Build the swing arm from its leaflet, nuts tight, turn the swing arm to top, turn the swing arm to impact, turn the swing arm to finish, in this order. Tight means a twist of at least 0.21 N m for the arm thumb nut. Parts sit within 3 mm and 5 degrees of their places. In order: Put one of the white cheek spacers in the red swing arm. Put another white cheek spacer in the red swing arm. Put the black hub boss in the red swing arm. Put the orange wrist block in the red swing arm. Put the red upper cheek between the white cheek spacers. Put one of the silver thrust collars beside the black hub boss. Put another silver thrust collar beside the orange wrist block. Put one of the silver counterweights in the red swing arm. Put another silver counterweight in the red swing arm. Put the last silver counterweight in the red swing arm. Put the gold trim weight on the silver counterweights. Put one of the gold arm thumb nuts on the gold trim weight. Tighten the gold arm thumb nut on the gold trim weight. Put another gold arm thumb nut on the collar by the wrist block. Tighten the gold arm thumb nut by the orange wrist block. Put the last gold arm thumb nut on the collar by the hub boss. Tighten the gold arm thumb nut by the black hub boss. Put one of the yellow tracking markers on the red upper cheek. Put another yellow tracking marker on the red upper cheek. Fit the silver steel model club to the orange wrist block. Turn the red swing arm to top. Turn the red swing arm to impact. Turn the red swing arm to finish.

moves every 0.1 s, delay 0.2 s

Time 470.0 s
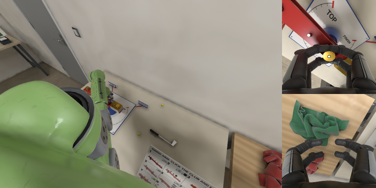C551 R666660197500600500402500521028t518478630i518522630m482522630r482478630e591598213 L434669370499600499599501514000t519505629i518495630m482496630r482506630e458603298

L500498500500555500500i500520487r500479486
L500498500500555499500t499490492i500520486m500519486
L500499500500555499500
L500499499500555500500
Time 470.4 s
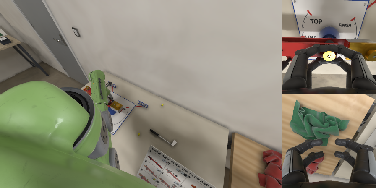C551 R666660197500600500402500521028t518478630i518522630m482522630r482478630e591598213 L434669370500600499574500433000t519503629i518494630m482497630r482507631e458607297

L500499499500550500500
L500499499500537500500
L500499499500526500500t500496497i500513494m500507494r500486493
L500499498500521500500t500497497i500512494m500506494
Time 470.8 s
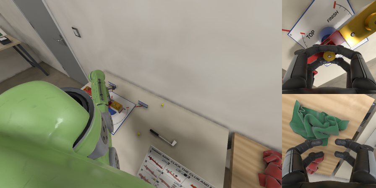C551 R666660197500600500402500521028t518478630i518522630m482522630r482478630e591598212 L434669371499600500518500402000t519502630i518493630m482499631r482508631e458609297

L500499498500520499500
L500499499499520499500t499498498i500512495m500504495r500487494
L500499499499520500500t499498497i500513494m500505494
L499500498500520500500t499498497m500505495
